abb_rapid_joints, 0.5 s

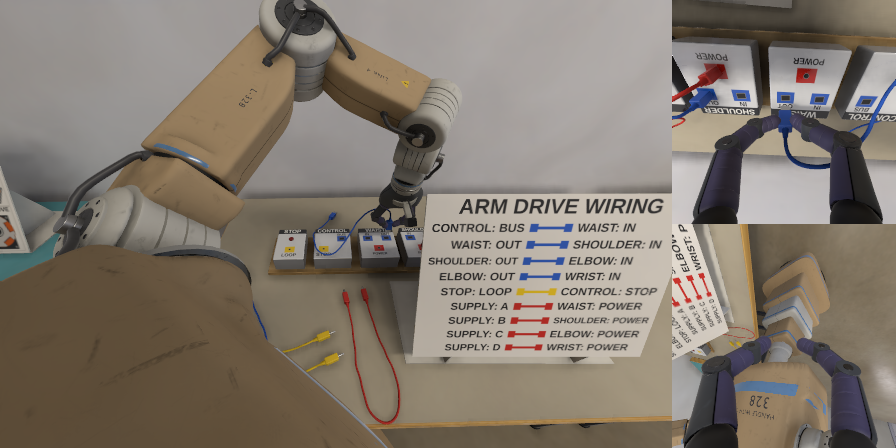R joints 145 48 -124 102 -84 58 -98, 315 -299 1094, -20 36 -91, -57 -80 -19, 28, tips 0 -23 146, 0 22 146. L joints 122 24 -128 98 -69 11 124, 457 296 937, 16 18 -97, -83 56 -3, 9, tips 0 15 143, 0 -11 143. Torso joints 466. Base. Head 50 44. Camera 77 63 1340, 46 56 -69, 77 -64 0
T_ROB_R: MoveAbsJ [145.4,48.1,-124.0,101.5,-84.1,57.5,-98.0], vmax, fine, tool0;
T_ROB_R: g_MoveTo 28.5;
T_ROB_R: Set_thumb [0.0,-22.9,146.1];
T_ROB_R: Set_index [0.0,22.2,146.4];
T_ROB_L: MoveAbsJ [122.0,24.4,-127.6,97.8,-69.3,11.2,124.2], vmax, fine, tool0;
T_ROB_L: g_MoveTo 8.9;
T_ROB_L: Set_thumb [0.0,14.5,143.4];
T_ROB_L: Set_index [0.0,-10.9,143.0];
Set_torso [466.1];
Set_base [0.0,0.0,0.0];
Set_head [50.1,43.5];

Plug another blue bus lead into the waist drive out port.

T_ROB_R: g_MoveTo 28.3;
T_ROB_R: Set_thumb [0.0,-22.8,146.1];
T_ROB_L: MoveAbsJ [118.6,23.4,-128.2,96.6,-68.3,8.8,124.7], vmax, fine, tool0;
T_ROB_L: g_MoveTo 0.0;
T_ROB_L: Set_thumb [0.0,-14.2,126.7];
T_ROB_L: Set_index [0.0,26.8,117.5];
Set_head [49.9,43.5];
